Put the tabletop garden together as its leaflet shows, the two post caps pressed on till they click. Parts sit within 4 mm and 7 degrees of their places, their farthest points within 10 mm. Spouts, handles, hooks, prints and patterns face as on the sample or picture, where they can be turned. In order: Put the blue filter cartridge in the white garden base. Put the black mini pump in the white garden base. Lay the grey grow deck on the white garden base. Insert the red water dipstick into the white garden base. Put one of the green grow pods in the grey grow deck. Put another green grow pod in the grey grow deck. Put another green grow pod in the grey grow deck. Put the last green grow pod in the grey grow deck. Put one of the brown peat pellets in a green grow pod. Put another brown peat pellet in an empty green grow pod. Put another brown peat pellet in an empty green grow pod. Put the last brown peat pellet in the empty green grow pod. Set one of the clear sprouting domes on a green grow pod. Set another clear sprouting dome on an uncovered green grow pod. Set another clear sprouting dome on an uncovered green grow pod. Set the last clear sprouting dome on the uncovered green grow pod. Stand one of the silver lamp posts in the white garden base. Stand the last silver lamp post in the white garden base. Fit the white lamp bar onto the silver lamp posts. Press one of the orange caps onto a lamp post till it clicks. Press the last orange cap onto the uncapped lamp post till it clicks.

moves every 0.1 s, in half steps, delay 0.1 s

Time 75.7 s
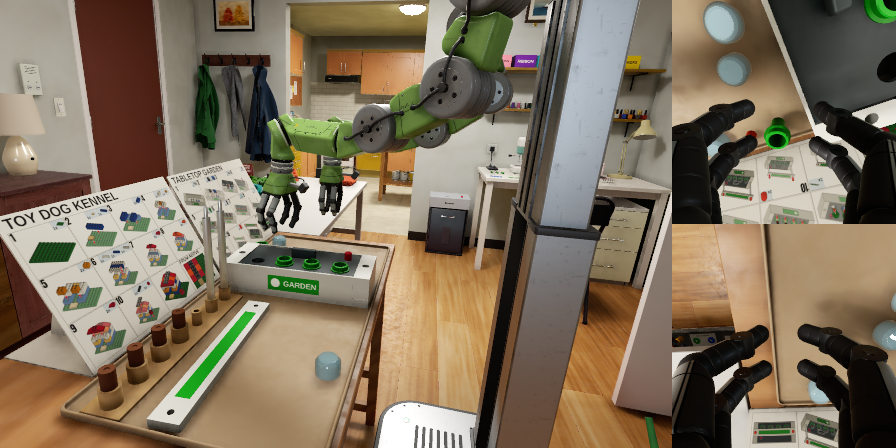C517 R499584559500600500474500403024t518480646i518520647m482520647r482480646e569516524 L462585515488599510436500424050t519533647i518467647m482467647r482533647e524513455

L491544541512516512500
L496538518510510511500
L500526504507506507500
L501512498
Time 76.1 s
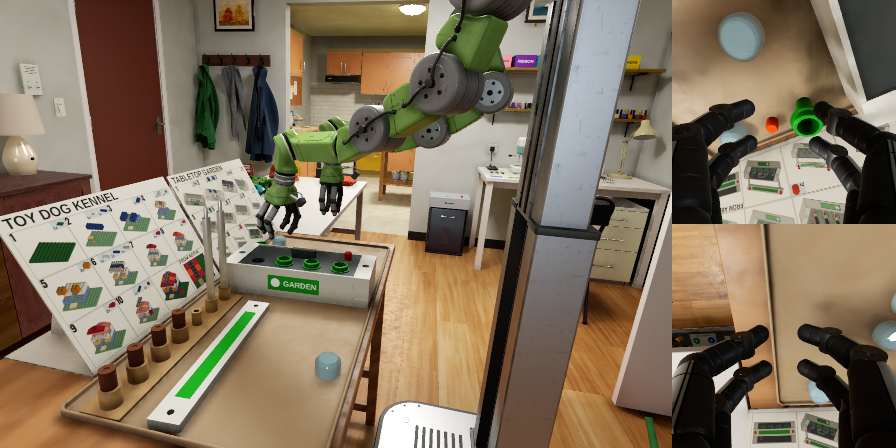C517 R499584559500600500474500403024t518480646i518520647m482520647r482480646e569516524 L460593521483597517429500429050t519533647i518467647m482467647r482533647e524514457

hold
hold
hold
B501500500
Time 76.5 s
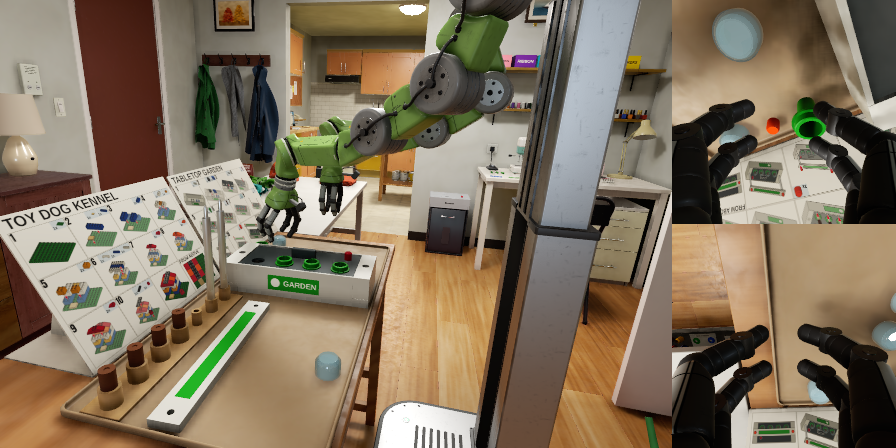C517 R499584559500600500474500403024t518480646i518520647m482520647r482480646e569516524 L460593521483597518429500429050t519533647i518467647m482467647r482533647e524514457

B508501500
B520501500
B530502500
B532502501
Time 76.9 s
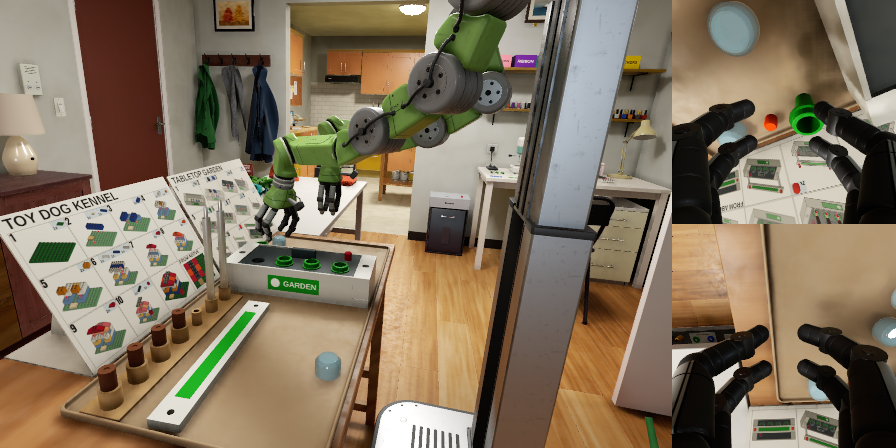C517 R493583560499600500474500403024t518480646i518520647m482520647r482480646e561516526 L454592522482597518429500429050t519533647i518467647m482467647r482533647e516514458

B526502501
B514501500
hold
hold
